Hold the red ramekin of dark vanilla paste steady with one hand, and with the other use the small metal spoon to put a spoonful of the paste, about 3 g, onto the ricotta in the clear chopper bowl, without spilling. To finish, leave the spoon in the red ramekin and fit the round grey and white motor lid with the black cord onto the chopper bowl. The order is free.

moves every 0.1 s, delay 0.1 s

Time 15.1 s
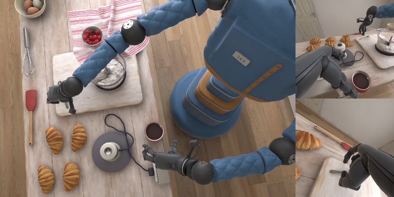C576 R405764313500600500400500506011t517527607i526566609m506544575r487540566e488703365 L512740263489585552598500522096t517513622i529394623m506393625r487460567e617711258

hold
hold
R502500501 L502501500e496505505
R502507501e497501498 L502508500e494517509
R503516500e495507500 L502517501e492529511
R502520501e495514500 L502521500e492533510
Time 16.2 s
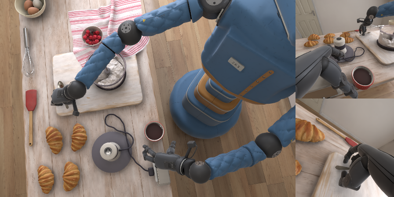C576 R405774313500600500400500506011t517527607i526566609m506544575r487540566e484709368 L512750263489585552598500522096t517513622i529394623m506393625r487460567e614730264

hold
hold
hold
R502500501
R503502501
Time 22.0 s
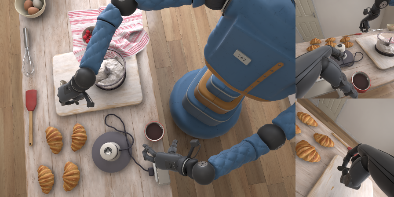C576 R432746309505600503405506470000t517534607i525553609m506544568r487541561e481684389 L513738263489585552598500522096t517513622i529394623m506393625r487460567e611718270

R556486489501477495500i500496498m500501498r500501498
R556486489501477495500
R556486489501478495500t501505498
R556487489501478495500
R557491489501477496500
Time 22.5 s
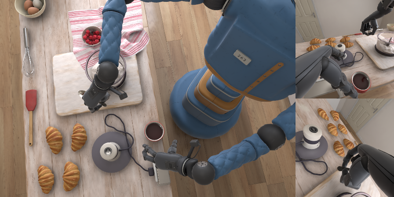C576 R458740304510599507423513437000t517534608i524553609m506545566r487542559e481682395 L513738263489585552598500522096t517513622i529394623m506393625r487460567e611718270

R557497489501477496500
R557503489501477496500
R556508489501478495500
R555512489501478495500
R555512489501478496500e500505481
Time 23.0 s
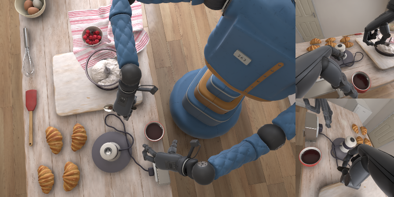C576 R489741299513598514457519412000t517534608i524553609m506545566r487542559e481685390 L513738263489585552598500522096t517513622i529394623m506393625r487460567e611718270

R555512490501478496500e501505478
R555512490500478496500e502508477
R556513490500478496500
R553515490501479496500
R537526491501485497500
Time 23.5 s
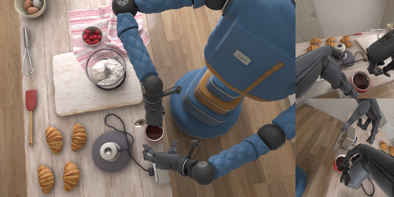C576 R518749293513597521499522402000t517534608i524553609m506545566r487542559e482689377 L513738263489585552598500522096t517513622i529394623m506393625r487460567e611718270

R518539492500492499500
R504539495499496500500
R498531497
R497525499499500501500
R498520499t501503498
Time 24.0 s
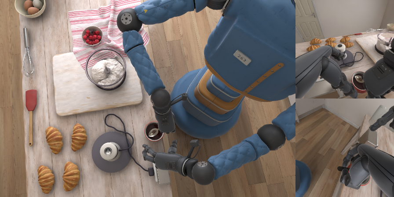C576 R524768290512597523511522403000t516534608i524553609m506545566r487542559e485698372 L512738263489585552598500522096t517513622i529394623m506393625r487460567e611718270

R499511499t501503499i500497499m500499501r500499501
Rm500499502
Rr500499502
Ri500498499
Rt501505498
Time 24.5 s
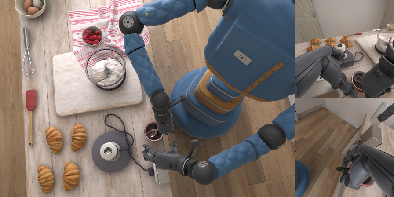C576 R524772289511597522511521403000t516533608i524552608m506544568r487541560e486700371 L513738263489585552598500522096t517513622i529394623m506393625r487460567e611718270

hold
Rm500500499r500500499
Rt501506498i500497499
Rm500501498r500501498
hold
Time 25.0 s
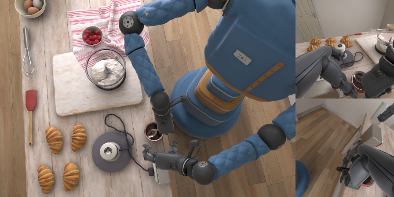C576 R524772289511597522511521403000t516533608i524552608m506544567r487541560e486700371 L513738263489585552598500522096t517513622i529394623m506393625r487460567e611718270

R499500501501501500500
R499500501502501498500m500500499r500500499
R499499500503502496500
R498499500503502495500
R498499501504502494500
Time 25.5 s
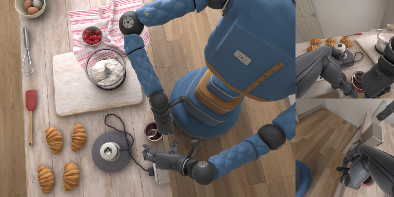C576 R524772290515596525510523403000t516533608i524552609m506545565r487542558e486700371 L513738263489585552598500522096t517513622i529394623m506393625r487460567e611718270

R499498501504503494500
R500497501504503494500
R501497501504502494500
R501498501504501494500
R501498501503501495500
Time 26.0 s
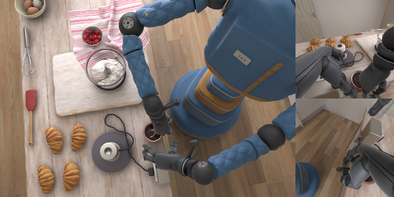C576 R523771290527591531509529405000t516533608i524552609m506545565r487542558e486700370 L513738263489585552598500522096t517513622i529394623m506393625r487460567e611718270

R501499501502501497500
R502499501
hold
Rt503504498i500497498
Rm500500502r500500502
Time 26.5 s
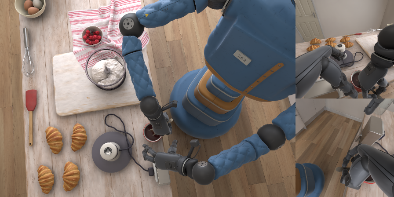C576 R523771290530590533510531405000t515533608i524553609m506545565r487542558e487700370 L513738263489585552598500522096t517513622i529394623m506393625r487460567e611718270

R501498500
R501497500m500499503
R500496499t502504499r500499501
R499496499
R498496498
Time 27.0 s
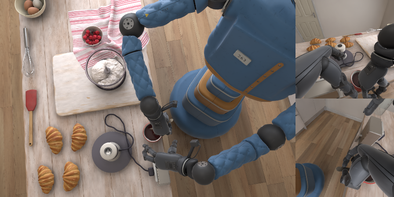C576 R523770290530590533510531405000t516533608i524553609m506544568r487541560e487700370 L513738263489585552598500522096t517513622i529394623m506393625r487460567e611718270

R498497498
R499498499
hold
hold
hold
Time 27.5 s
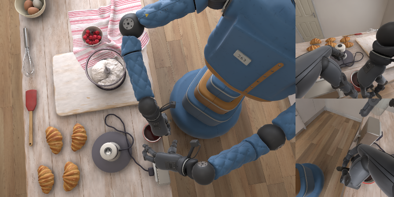C576 R521769289530590533510531405000t516533608i524553609m506544568r487541560e487700369 L513738263489585552598500522096t517513622i529394623m506393625r487460567e611718270

hold
R501500500
R500500500
hold
hold
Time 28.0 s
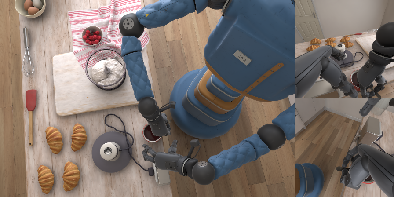C576 R521769289530590533510531405000t516533608i524553609m506544568r487541560e487700369 L513738263489585552598500522096t517513622i529394623m506393625r487460567e611718270

hold
Rt501502499i500499499
Rt501500500i500499500
Rt500499500i500501500
Rt500498500i500502500
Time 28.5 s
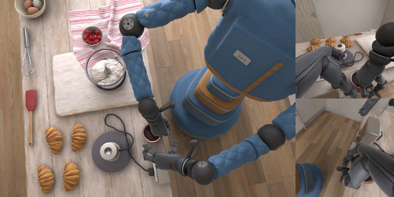C576 R521769289530590533510531405000t516533608i524553609m506544568r487541560e487700369 L513738263489585552598500522096t517513622i529394623m506393625r487460567e611718270

Rt500497500i500503500
Rt500496500i500505500
Rt500492499i501511500m500500503r500499503
Rt500493500i501511500m500500505r500499504
Rt501497499m500500505r500500505
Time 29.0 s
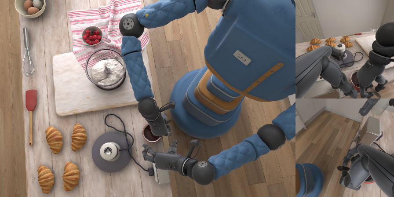C576 R521770289530590533510531405009t516527608i525561608m506543570r487540562e487700369 L513738263489585552598500522096t517513622i529394623m506393625r487460567e611718270

Rt501500500
Rm500500502r500500502
hold
Rr500500501
hold
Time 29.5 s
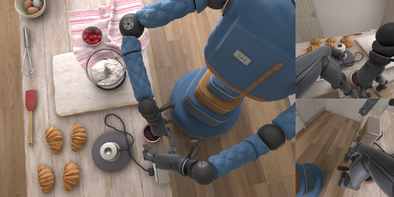C576 R521770289530590533510531405013t517526608i526567609m506543574r487540566e487700369 L513738263489585552598500522096t517513622i529394623m506393625r487460567e611718270

R502494501
R502486501
R501477502
R500471504e495484504
R498469509
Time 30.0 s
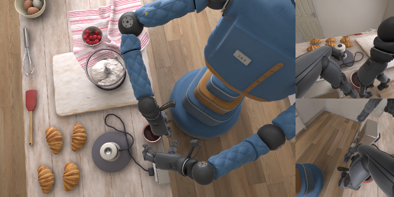C576 R521763289530590532509531405013t517526608i526567609m506543575r487541567e485696371 L513738263489585552598500522096t517513622i529394623m506393625r487460567e611718270

R496470514
R497475515
R498481512
R499487507
hold
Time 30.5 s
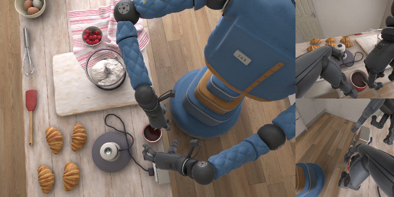C576 R519750296530590532509531405013t517526608i526567609m506543575r487541567e482690378 L513738263489585552598500522096t517513622i529394623m506393625r487460567e611718270

hold
hold
Rt500499501i500502503
Rt500494508i501509511
Rt500482515i502523516
